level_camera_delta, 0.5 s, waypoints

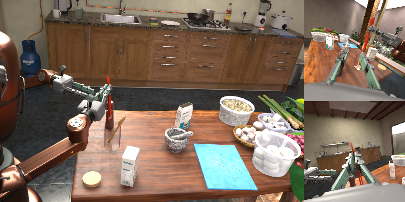R -144 556 1109, 29 -22 93, 94 -11 -31, 6. L -265 661 1252, 91 7 -41, -42 5 -91, 44. Camera 873, 5 47 88, 99 -10 0

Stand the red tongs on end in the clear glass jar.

R506587489500500500498 L500500500
